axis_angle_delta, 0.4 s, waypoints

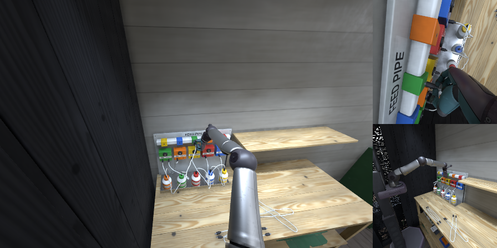R 809 -16 396, 47 77 -43, 0 -49 -87, 0, tips 19 42 102, 19 55 105, 6 45 62, -10 43 56, -22 42 51. Base. Camera 30 142 1008, 88 -11 -47, -13 -99 0

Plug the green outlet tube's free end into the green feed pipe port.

position: 0.6 -0.1 0.3; rotation: -0.16 -0.95 0.26 0.4; thumb: 0.4 2.5 -2.0; index: 0.7 -2.8 -2.1; middle: 0.0 0.0 0.1; ring: 0.0 0.0 0.0; little: 0.0 0.0 0.0
